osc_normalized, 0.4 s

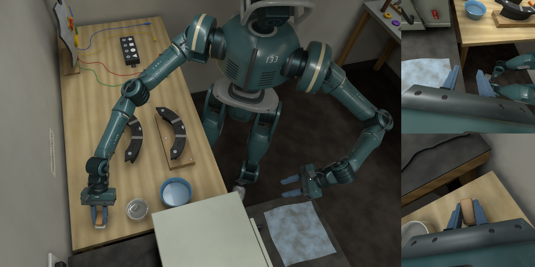R 709 -361 33, 60 19 -78, 31 -95 1, 25. L 411 241 125, 18 -69 -70, -97 -24 -1, 40. Base. Camera 981 34 1139, -56 -13 -82, -30 95 6

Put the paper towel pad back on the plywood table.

[0.000, 0.000, 0.000, 0.000, 0.000, 0.000, 0.12, 0.000, 0.000, 0.000, 0.000, 0.000, 0.000, 0.27, 0.000, 0.000, 0.000]
